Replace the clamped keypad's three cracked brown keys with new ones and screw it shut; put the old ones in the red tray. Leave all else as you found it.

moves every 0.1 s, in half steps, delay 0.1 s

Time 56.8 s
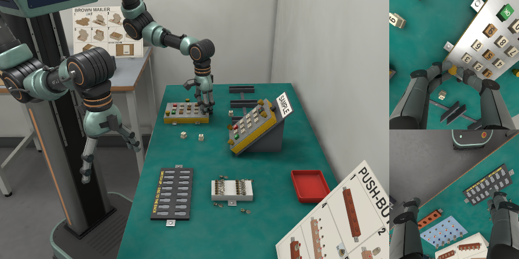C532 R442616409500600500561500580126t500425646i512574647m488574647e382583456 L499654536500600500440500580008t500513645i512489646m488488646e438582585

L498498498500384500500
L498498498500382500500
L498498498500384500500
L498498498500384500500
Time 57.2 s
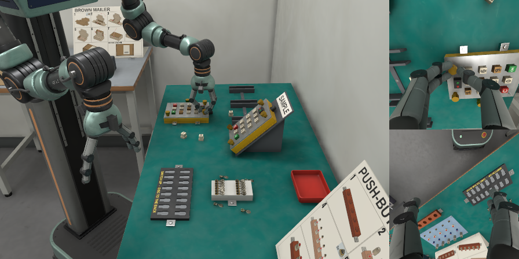C532 R442616409500600500561500580126t500425646i512574647m488574647e382583456 L499654536500600500400500506008t500513645i512489646m488488646e437582585

L500498498500384500500
L500498498500382500500
L500498500500382498500
L500498500500382498500
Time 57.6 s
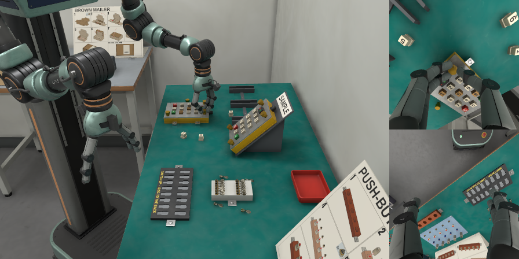C532 R442616409500600500561500580126t500425646i512574647m488574647e382583456 L499654535500600500431500428008t500513645i512489646m488488646e437583584

L500498500500382500500
L500498500500386500500
L500498502500384500500
L500498502500386500500
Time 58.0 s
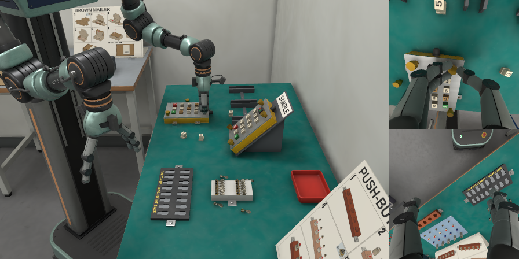C532 R442616409500600500561500580126t500425646i512574647m488574647e382583456 L500654535500600500522500402008t500513645i512489646m488488646e438583584

L498498502500418500500
L498498500500464500500
Lt500495498i500502499m500506498
Lm500505498
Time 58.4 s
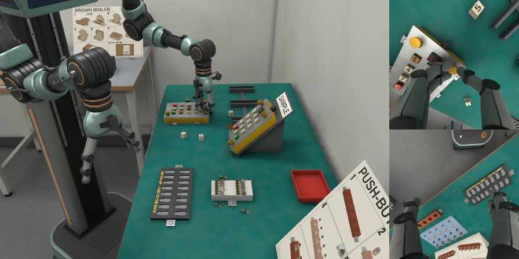C532 R442616409500600500561500580126t500425646i512574647m488574647e382583456 L500654536500600500556500417008t500513645i512489646m488488646e438583584

Lt500496499
Lt500498500i500501500m500502500
L498498500500502498500t500500499i500499500m500499500
L498496500500534498500t500501500i500498500m500498500
L496496499500578500500t500503500i500497500m500497500
L496496499500604500500i500497500
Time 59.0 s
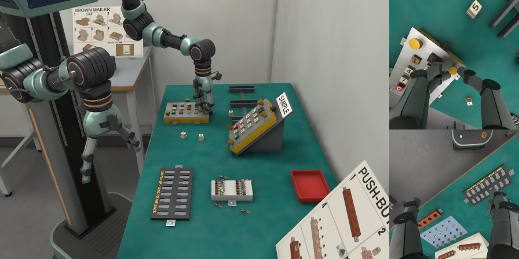C532 R442616409500600500561500580126t500425646i512574647m488574647e382583456 L500653536501600500547500412011t500515645i512488646m488487647e438583584

L496496499500612500500t500502500i500498500m500498500
L496496501500614500500t500500499
L496496501500614500500t500501500i500498500m500498500
L497498503500612500500
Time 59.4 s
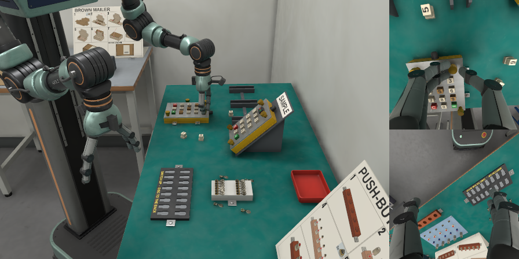C532 R442616409500600500561500580126t500425646i512574647m488574647e382583456 L499653535500600500459500409015t500517645i512485646m488484647e437583585

L497498503500610500500
L497498503500612500500
L496498501500614500500i500499500
L498498502500612500500
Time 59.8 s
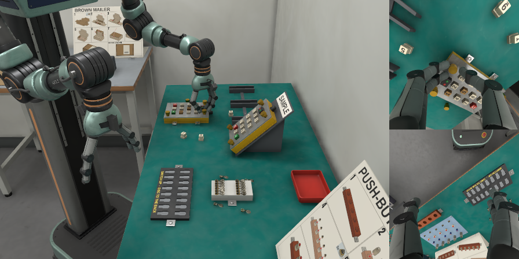C532 R442616409500600500561500580126t500425646i512574647m488574647e382583456 L499653536500600500408500460018t500518645i512483646m488483647e437582585

L498498502500612500500t500501500
L498498502500610500500
L498498502500610500500
L498498502500612498500
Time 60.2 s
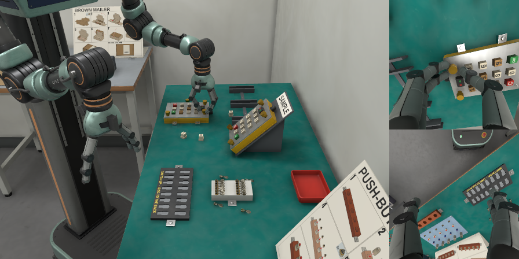C532 R442616409500600500561500580126t500425646i512574647m488574647e382583456 L499653536500600500409500542019t500518645i512483646m488483647e438582585

L498498502500612498500
L500498502502610500500
L500498502502612500500
L500498500500614500500
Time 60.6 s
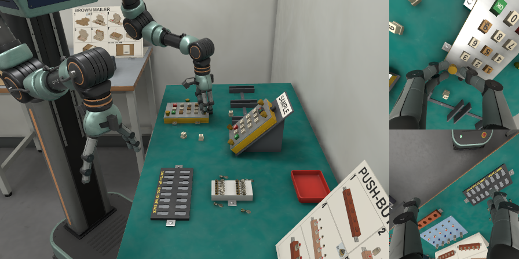C532 R442616409500600500561500580126t500425646i512574647m488574647e382583456 L499653537500600500469500595019t500519645i512483646m488483647e438582586

L500498500500610500500
L500498500500612500500
L500498500500610500500
L500498498500610500500
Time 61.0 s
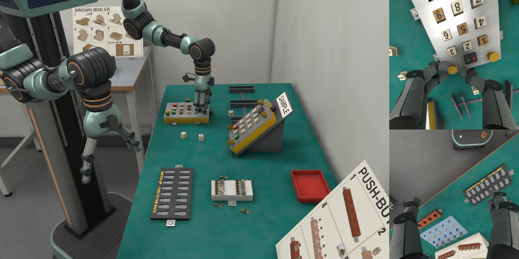C532 R442616409500600500561500580126t500425646i512574647m488574647e382583456 L500653537500600500551500586019t500519645i512483646m488483647e438582586

L500500498500612500500
L500500498500612500500
L500500498500610500500
L498502498502612500500
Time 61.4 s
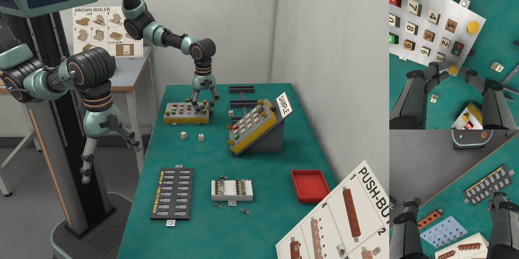C532 R442616409500600500561500580126t500425646i512574647m488574647e382583456 L500653536500600500598500520019t500519645i512483646m488483647e438582585

L498502498500592498500
L498498498500546498500
hold
hold
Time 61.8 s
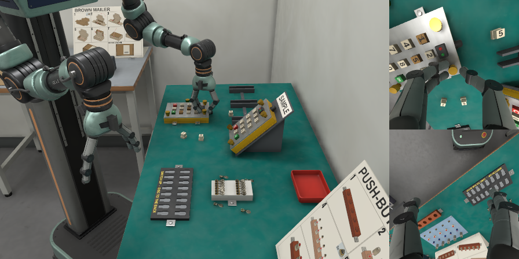C532 R442616409500600500561500580126t500425646i512574647m488574647e382583456 L500654536500600500591500458019t500519645i512483646m488483647e438583585

L498500500500500500500
hold
L498498500
Lt500496500i500504500m500506499
Lm500506499
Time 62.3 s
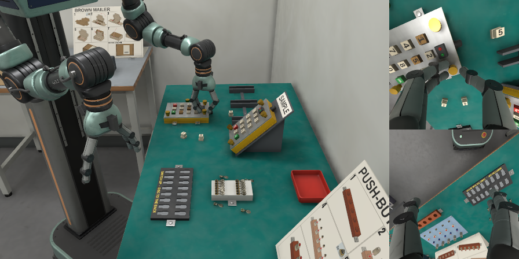C532 R442616409500600500561500580126t500425646i512574647m488574647e382583456 L500654536500600500591500458019t500519645i512483646m488483647e438583584

L498498502500498500500t500496500i500504500m500505500
Lt500496500i500504500m500504500
L498498500500496500500t500498500i500504500m500499500
L498498500500492500500t500501500i500505500
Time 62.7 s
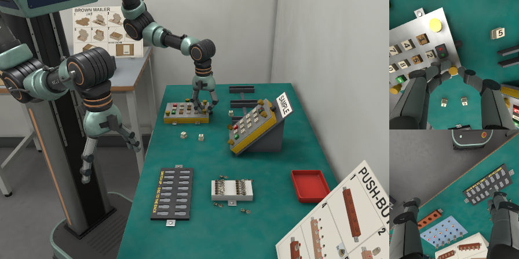C532 R442616409500600500561500580126t500425646i512574647m488574647e382583456 L500654536500600500591500459011t500515645i512487646m488487647e438583585

L498498500500468500500t500499500i500501500m500502500
L498498502500426500500t500495498i500502499m500505499
L498498502500396500500t500493498
L498498502500388500500i500502498m500505498
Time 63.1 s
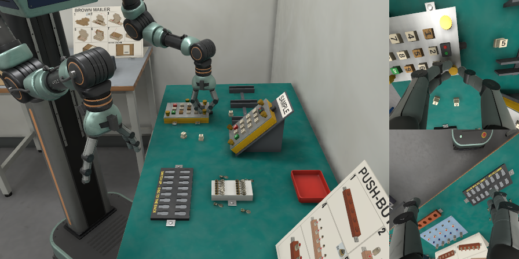C532 R442616409500600500561500580126t500425646i512574647m488574647e382583456 L500654536500600500599500487010t500515646i512489647m488487647e438582585

L497498503500382500500t500493498i500503499m500506498
L496498501500382500500t500493497i500504498m500507497
L496498501500384500500t500493497i500505498m500508497
L496498501500386498500t500492497
